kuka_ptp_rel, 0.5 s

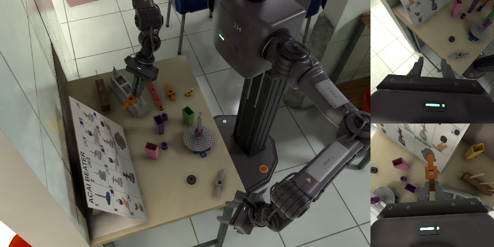R joints 109 46 -109 126 -60 -16 -38, 476 -94 183, 45 21 -87, 42 -91 0, 13. L joints 93 90 -94 84 -72 37 -153, 459 462 184, 30 -57 -77, -89 -46 0, 44. Torso joints 723. Base. Camera 775 733 1240, -30 -48 -83, -85 52 0

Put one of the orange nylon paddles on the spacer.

R: PTP_REL {A1 0.25, A2 -0.28, A3 0.15, A4 0.56, A5 -0.41, A6 -0.21, A7 0.83}
R: GRIP(0.3)
L: PTP_REL {A1 0.02, A2 0.52, A3 0.02, A4 0.18, A5 -0.12, A6 0.19, A7 -0.38}
SET_base({forward -32.4, left 42.4, turn_left -3.51})
